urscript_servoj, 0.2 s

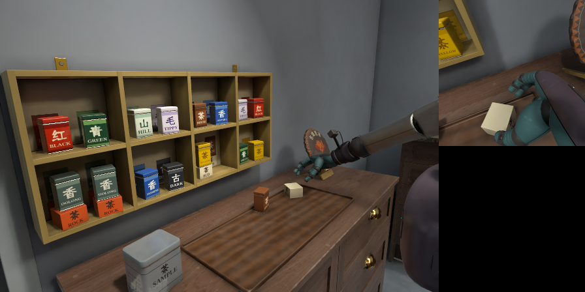R joints 79 96 59 50 -2 35 -32, 576 -440 886, 42 60 -68, 82 -57 0, 70, tips 15 5 125, 24 89 126, 7 89 125, -10 41 65, -21 39 59. Torso joints 797. Base. Camera 99 472 1241, 70 -68 -22, -70 -71 -4
servoj([1.3859, 1.6695, 1.0249, 0.8775, -0.0395, 0.6173, -0.5504])
rq_move(70)
set_thumb([0.015, 0.005, 0.125])
set_index([0.024, 0.089, 0.126])
set_middle([0.007, 0.089, 0.125])
set_ring([-0.010, 0.041, 0.065])
set_little([-0.021, 0.039, 0.059])
set_torso([0.797])
set_base([0.000, 0.000, 0.0000])

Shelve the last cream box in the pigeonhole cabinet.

servoj([1.3769, 1.6883, 1.0245, 0.8618, -0.0385, 0.6150, -0.5601])
set_thumb([0.015, 0.004, 0.125])
set_index([0.024, 0.090, 0.126])
set_base([0.000, 0.000, 0.0001])
